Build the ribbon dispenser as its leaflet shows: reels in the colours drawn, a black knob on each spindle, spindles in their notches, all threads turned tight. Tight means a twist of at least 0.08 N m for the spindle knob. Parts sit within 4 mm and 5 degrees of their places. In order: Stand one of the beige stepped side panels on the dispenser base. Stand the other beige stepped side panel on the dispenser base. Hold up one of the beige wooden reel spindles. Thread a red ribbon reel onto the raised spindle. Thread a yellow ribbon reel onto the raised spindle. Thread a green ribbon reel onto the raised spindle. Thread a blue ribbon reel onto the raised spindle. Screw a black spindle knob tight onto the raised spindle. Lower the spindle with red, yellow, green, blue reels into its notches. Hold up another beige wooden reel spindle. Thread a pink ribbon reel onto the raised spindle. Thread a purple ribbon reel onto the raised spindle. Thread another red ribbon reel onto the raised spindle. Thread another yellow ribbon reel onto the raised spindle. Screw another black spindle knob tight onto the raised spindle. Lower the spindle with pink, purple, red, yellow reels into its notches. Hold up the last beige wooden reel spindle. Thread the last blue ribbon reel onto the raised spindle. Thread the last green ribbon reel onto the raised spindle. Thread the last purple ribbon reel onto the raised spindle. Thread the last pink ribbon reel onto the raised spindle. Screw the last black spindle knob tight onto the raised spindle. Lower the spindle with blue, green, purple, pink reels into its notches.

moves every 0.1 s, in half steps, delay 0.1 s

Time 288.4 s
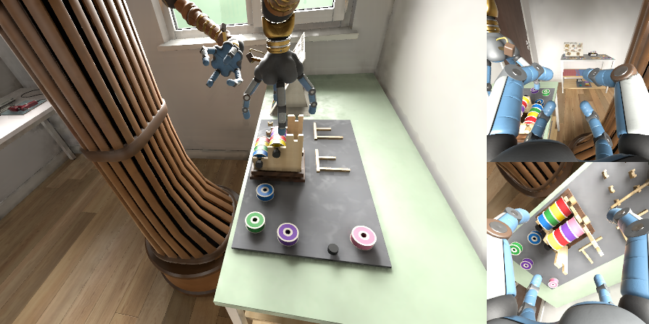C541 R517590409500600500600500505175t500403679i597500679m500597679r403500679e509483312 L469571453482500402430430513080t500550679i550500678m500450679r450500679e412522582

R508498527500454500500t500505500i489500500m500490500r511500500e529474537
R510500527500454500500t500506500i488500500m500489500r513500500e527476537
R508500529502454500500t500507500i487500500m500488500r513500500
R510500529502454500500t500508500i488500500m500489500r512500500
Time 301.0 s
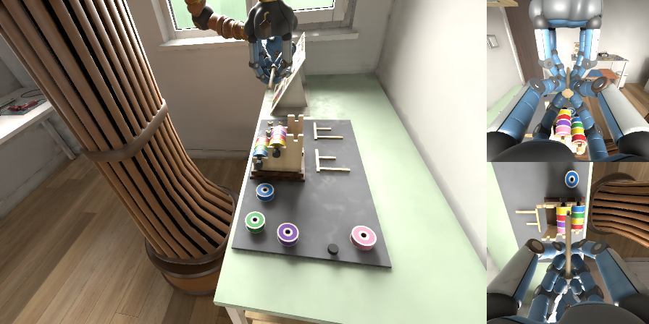C541 R512563411500600500444500583019t500481679i519502679m502519679r482499679e515440321 L515563429482502402430429511016t500517678i518500679m500482679r482500679e446545562

Rt500492500i508499500m499508500r491501500
Rt500487500i512499500m498513500r486501500
Rt500484500i516499500m498517500r482501500
Rt500483500i518499500m499518500r481501500
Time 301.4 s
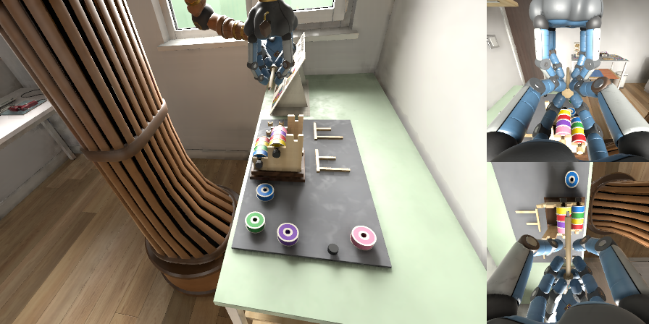C541 R512563411500600500444500583043t500468679i530500679m501531679r470499679e515440321 L515563429483502402430429511016t500517678i518500679m500482678r482500679e446545562

Rt500483500i519500500m500519500r481500500
Rt500485500i516500500m500515500r484500500
Rt500491500
hold
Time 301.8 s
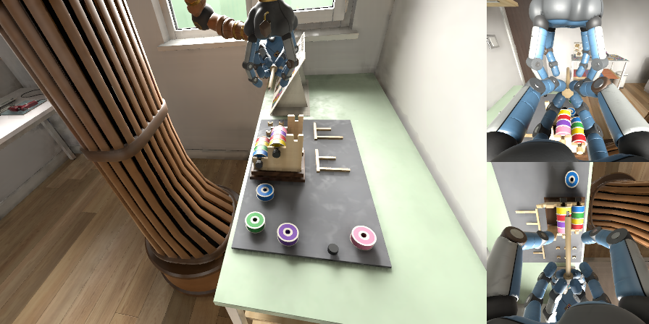C541 R512563411500600500444500583081t500449679i550500679m500550679r450500679e515440321 L515563429483502402430429511016t500517678i518500679m500482678r482500679e446545562

hold
hold
R494498485
R490498457
R485500431e464482444
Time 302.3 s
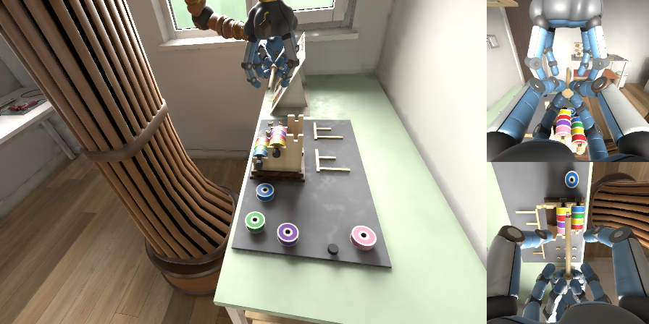C541 R512562409500600500444500583083t500448679i551500679m500551679r448500679e513439317 L515563429483502402430429511016t500517678i518500679m500482678r482500679e446545562

R483500414e453474436
R480500408
R480502406
R481522414
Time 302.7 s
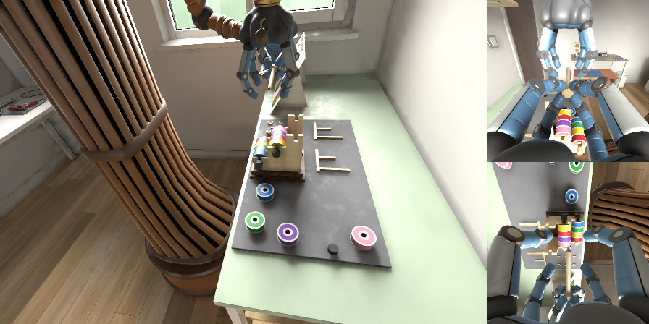C541 R509563390501600500444500583083t500448679i551500679m500551679r448500679e501434301 L515563429483502402430429511016t500517678i518500679m500482678r482500679e446545562

R481554430e466526454
R481582450
R484600472
R486608486
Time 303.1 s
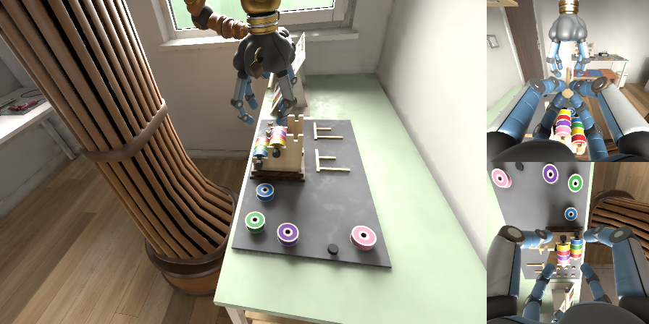C541 R505577376500600501444499583083t500448679i551500679m500551679r448500679e496446293 L515563428483502402430429511016t500517678i518500679m500482678r482500679e447545562

R487610492
R487610492e507596509
R487608490
R489604489
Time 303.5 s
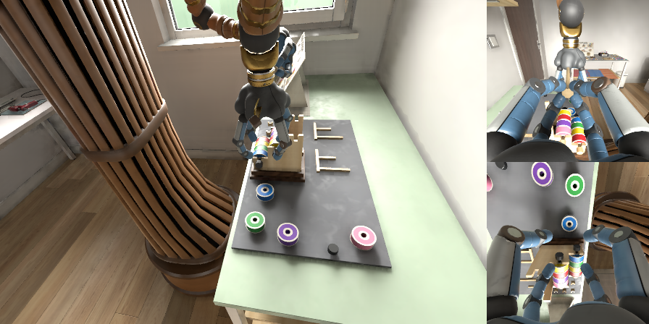C541 R502602374500600500444500583083t500448679i551500679m500551679r448500679e497468294 L515563428482502402430429511016t500517678i518500679m500482678r482500679e447545562

R489600491e475598495
R491592495e452612484
R496576497e437612482
R498550498e448580485
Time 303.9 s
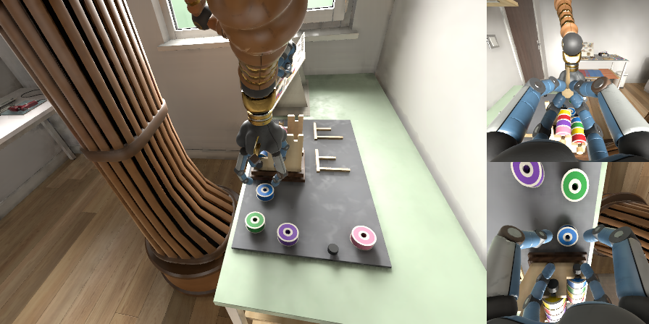C541 R501623373499600500444500583083t500448679i551500679m500551679r448500679e488491291 L515563429483502402430429511016t500517678i518500679m500482678r482500679e446545562

R498520500e473536491
Re494510501
hold
hold
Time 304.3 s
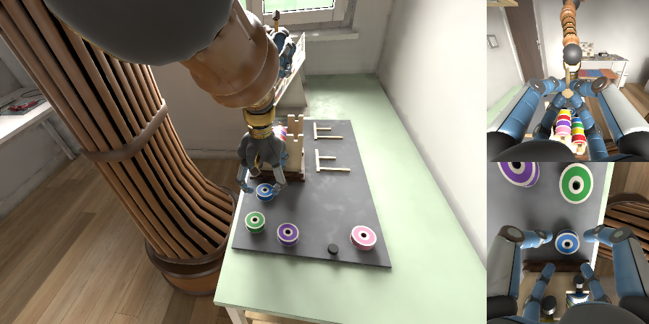C541 R501628373500600500444500583083t500448679i551500679m500551679r448500679e484495291 L515563428483502402430429511016t500517678i518500679m500482678r482500679e446545562

Li476501486r523501486
hold
R498498500
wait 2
R500520500t500506500i494500500m500495500r505500500
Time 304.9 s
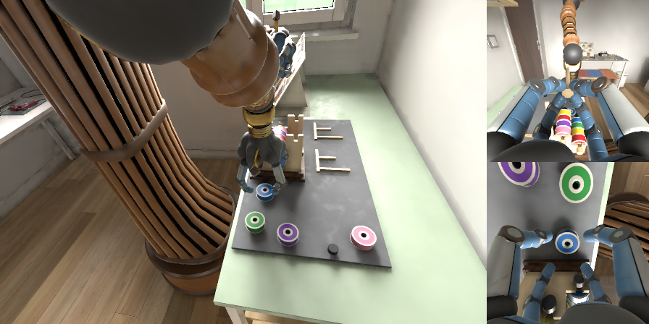C541 R501628373500600500444500583083t500448679i551500679m500551679r448500679e484495291 L515563428483502402430429511016t500517678i518500679m500482678r482500679e447545562

R500542500
R498546502t500506500i494500500m500495500r505500500
R498538500t500506500i494500500m500495500r505500500e481540507
R498530500t500506500i494500500m500495500r505500500e470542500
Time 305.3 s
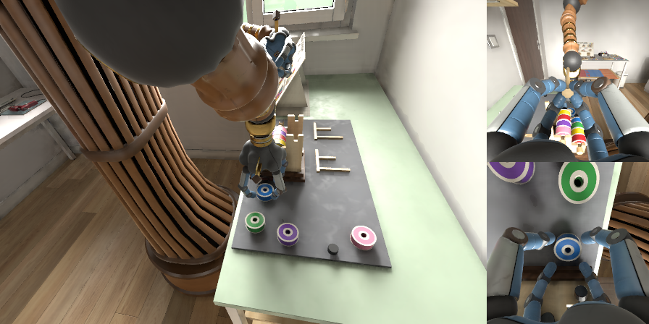C541 R501637373500600500444500583070t500456679i545500679m500546679r454500679e482503293 L515563429483502402430429511016t500517678i518500679m500482678r482500679e447545562

R498522500t500506500i494500500m500495500r505500500e474534499
R498510500t500506500i494500500m500495500r505500500e488518500
Rt500506500i494500500m500495500r505500500e496506501
Rt500506500i494500500m500495500r505500500
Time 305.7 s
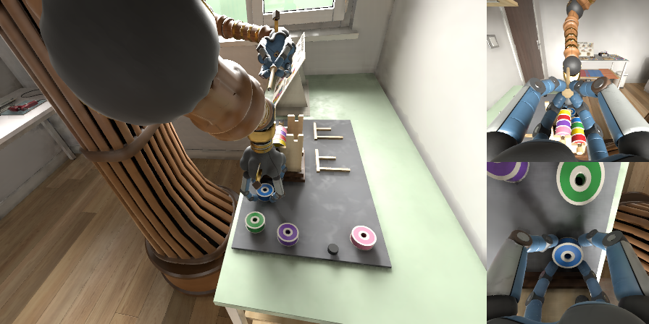C541 R501640373500600500444500583057t500463679i538500679m500540679r460500679e479507292 L515563428483502402430429511016t500517678i518500679m500482678r482500679e447545562

Rt500501500i494500500m500498500r505500500
Ri499500499m500499499r501500500
Rt500506497i492500496m500492497r506500497
Rt500512495i485500493m500485494r513500494
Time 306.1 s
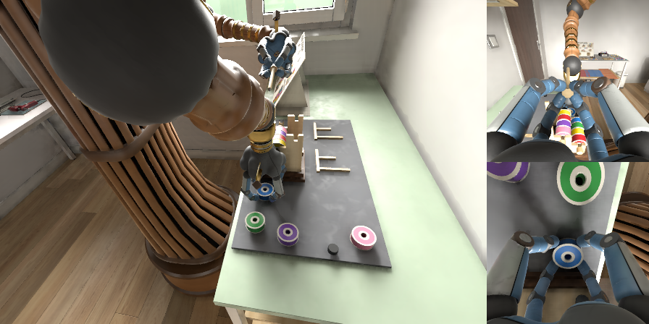C541 R501640373500600500444500583055t500465679i536500679m500539679r461500679e478507292 L515563429483502402430429511016t500517678i518500679m500482678r482500679e447545561

R498496500t500515494i481500492m500480492r518500492
R498474500
R498448500
R498428500504502501500t500512495
